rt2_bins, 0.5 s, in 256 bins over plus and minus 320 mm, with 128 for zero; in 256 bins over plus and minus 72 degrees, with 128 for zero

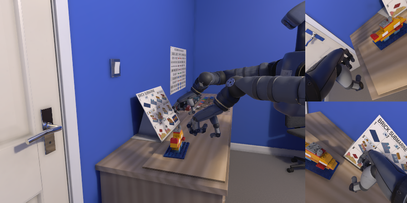R 569 -58 156, 0 0 -100, 100 -8 0, 29, tips 15 17 107, 17 77 107, 7 44 72, -10 41 63, -22 39 56. L 474 290 160, 0 0 -100, -99 12 0, 29, tips 16 -16 107, 16 -77 108, 6 -44 74, -9 -40 66, -21 -39 60. Base. Camera 496 1068 440, 21 -96 -18, -98 -21 -1

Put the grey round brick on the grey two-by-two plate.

0 125 103 130 128 128 128 178 128 128 128 128 128 128 128 128 128 128 128 129 128 128 128 128 128 128 128 128 128 177 128 128 128 128 128 128 128 128 128 128 128 128 128 128 128 128 128 128
